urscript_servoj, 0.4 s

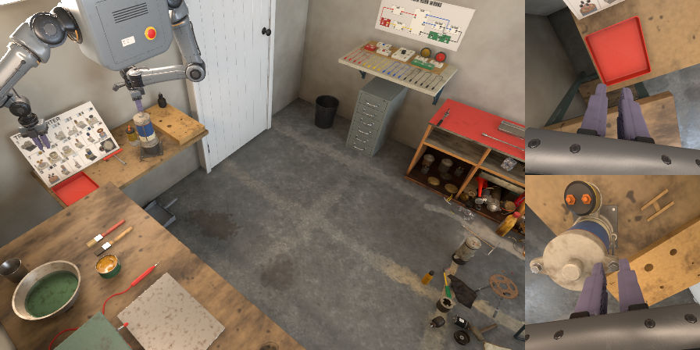R joints -11 14 -47 108 50 -91 113, 262 -94 265, -1 0 -100, 91 -43 0, 18. L joints -20 64 -10 116 -72 -36 -102, 249 400 317, 0 0 -100, -49 -87 0, 18. Torso joints 770. Base. Camera -1204 598 1266, 45 -53 -72, -76 -65 1
servoj([-0.1935, 0.2359, -0.8190, 1.8866, 0.8804, -1.5963, 1.9740]) # right
rq_move(205) # right
servoj([-0.3575, 1.1236, -0.1700, 2.0301, -1.2546, -0.6213, -1.7727]) # left
rq_move(207) # left
set_torso([0.770])
set_base([0.000, 0.000, 0.0000])

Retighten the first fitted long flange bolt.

servoj([-0.2049, 0.2168, -0.7969, 1.8678, 0.8703, -1.5762, 1.9509]) # right
